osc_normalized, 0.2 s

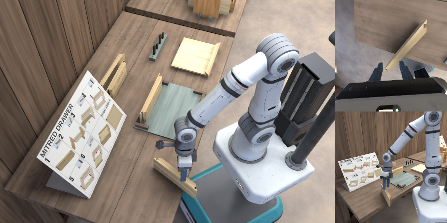R 392 9 136, 10 21 -97, -45 -86 -23, 46. Base. Camera 742 461 1303, -30 -50 -81, -88 48 3

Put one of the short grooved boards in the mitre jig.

[-0.005, -0.022, -0.043, -0.101, 0.058, -0.353, 0.16, 0.000, 0.000, 0.000]
